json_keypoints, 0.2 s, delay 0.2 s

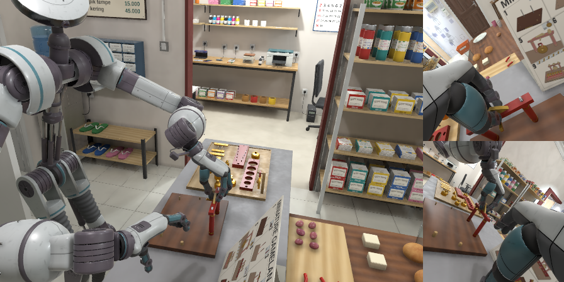R 620 -355 995, 22 43 -87, 37 79 49, 119, tips 21 -14 152, 30 130 154, 6 130 154. L 691 -81 1002, 7 0 -100, -99 -12 -7, 5, tips 22 -44 153, 34 -69 155, 9 -70 154. Base. Camera 909 -969 1620, -24 88 -41, 96 28 4
{"right": {"points": [593.8, -407.0, 1099.6, 593.8, -409.8, 960.9, 645.9, -300.0, 1028.4], "thumb": [21.3, -13.6, 151.9], "index": [29.9, 129.6, 153.6], "middle": [5.8, 130.3, 154.5]}, "left": {"points": [682.5, -81.0, 1121.9, 678.9, -82.7, 1001.3, 703.5, -79.8, 1003.1], "thumb": [21.6, -44.4, 153.0], "index": [34.0, -69.3, 154.8], "middle": [9.0, -70.2, 154.4]}, "base": [0.0, 0.0, 0.000]}

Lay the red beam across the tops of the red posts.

{"right": {"points": [594.0, -407.0, 1099.5, 594.0, -409.8, 960.9, 646.0, -300.0, 1028.4], "thumb": [21.2, -13.5, 151.9], "index": [30.0, 129.5, 153.6], "middle": [5.7, 130.2, 154.5]}, "left": {"points": [682.7, -81.1, 1121.2, 676.1, -83.1, 1000.4, 706.5, -79.6, 1002.6], "thumb": [21.5, -40.9, 153.0], "index": [33.8, -73.1, 155.0], "middle": [8.9, -74.2, 154.5]}, "base": [-0.1, 0.1, 0.000]}
